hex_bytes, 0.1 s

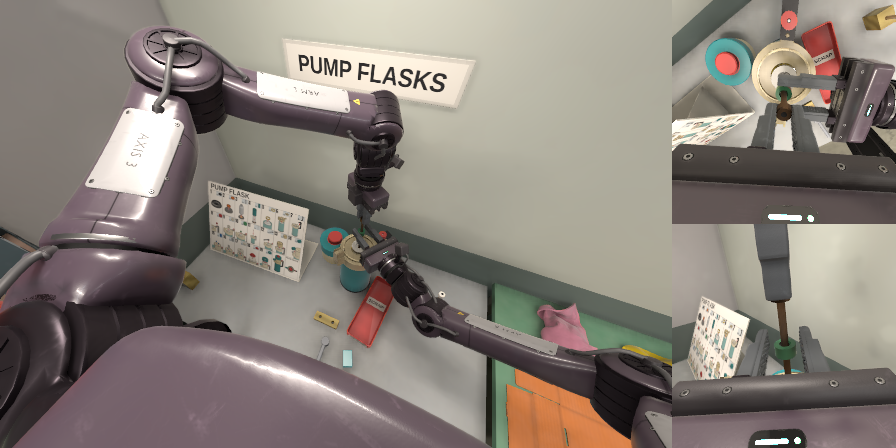R 76 523 404, -49 0 87, 87 0 49, 32. L 75 465 406, 0 100 0, 49 0 -87, 16. Camera 845, 0 77 63, 100 0 0

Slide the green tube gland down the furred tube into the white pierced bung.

81A7FC800800800800B47800800800800800800EA8
